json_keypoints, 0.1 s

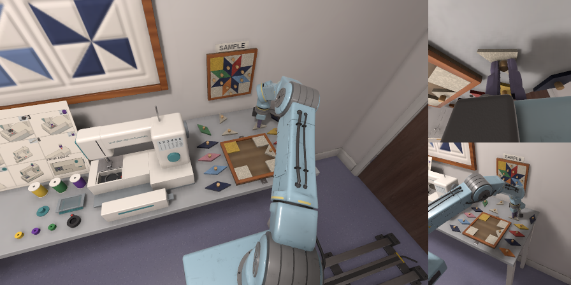R 677 -255 24, 0 0 -100, 87 -49 0, 13. Camera 16 164 717, 65 -18 -74, -27 -96 0
{"arm": {"points": [677.4, -256.1, 143.5, 663.1, -247.5, 23.6, 691.5, -263.5, 23.5]}}

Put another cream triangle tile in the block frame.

{"arm": {"points": [677.4, -256.1, 148.6, 664.3, -248.2, 28.7, 690.2, -262.8, 28.6]}}
